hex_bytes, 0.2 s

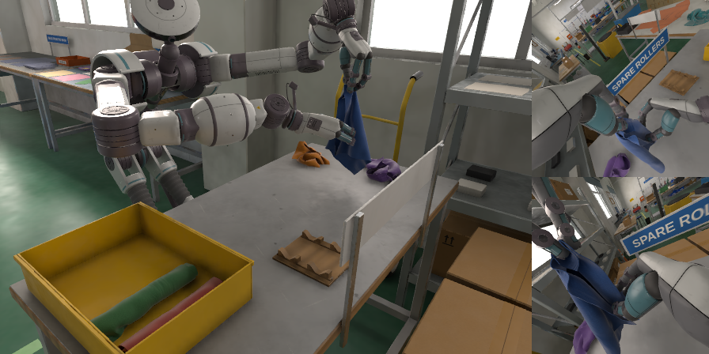R 255 395 1180, 66 47 58, 66 0 -75, 24, tips 22 36 153, 30 80 155, 6 80 155. L 268 242 1195, 0 100 0, -52 0 85, 0, tips 22 -46 154, 33 -63 155, 5 -58 153. Base. Camera 1465, 0 42 91, 100 -1 0

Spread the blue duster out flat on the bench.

7767F584B800800800CC5800800800800800800800800800800800800800800800FFF800800800800800800800800800800800800
